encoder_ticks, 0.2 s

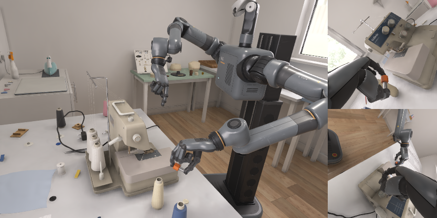R joints 113 33 -92 96 116 -49 -44, 517 144 999, 40 -12 -91, -42 86 -30, 0, tips 35 77 95, 30 110 121, 6 40 65, -13 38 60. L joints -54 74 17 117 -10 -7 69, 452 486 865, 42 16 -89, -90 19 -39, 20, tips 17 -21 123, 26 -70 125, 6 -45 64, -14 -42 57. Torso joints 597. Base. Camera 605 1051 1312, -14 -91 -38, -99 12 6
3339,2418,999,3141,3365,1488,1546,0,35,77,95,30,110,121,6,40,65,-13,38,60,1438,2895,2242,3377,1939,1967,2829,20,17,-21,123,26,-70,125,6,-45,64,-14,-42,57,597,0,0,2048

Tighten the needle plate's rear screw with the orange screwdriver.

3339,2418,999,3141,3365,1488,1545,0,35,77,94,29,110,120,6,40,65,-13,38,60,1412,2825,2250,3325,1871,2082,2732,5,19,-34,121,25,-58,122,6,-45,64,-13,-43,57,597,0,0,2048
